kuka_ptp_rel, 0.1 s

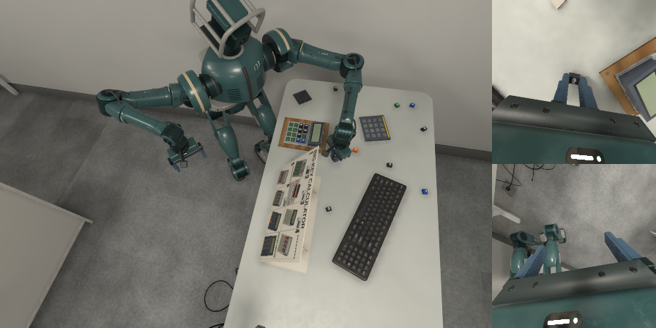R joints 25 113 -14 133 -66 85 -146, 277 -365 186, 0 0 -100, 0 -100 0, 110. L joints 88 39 -98 85 89 -81 131, 523 207 33, 0 0 -100, -100 9 0, 19. Torso joints 263. Base. Camera 895 -316 1134, -45 13 -88, 49 87 -12

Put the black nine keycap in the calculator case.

R: PTP_REL {A1 -0.02, A2 -0.03, A3 -0.12, A4 0.07, A5 -0.13, A6 -0.11, A7 0.04}
L: PTP_REL {A1 1.26, A2 0.70, A3 -0.22, A4 1.64, A5 0.72, A6 -0.55, A7 -7.12}
L: GRIP(16.3)
SET_torso({t1 0.9})
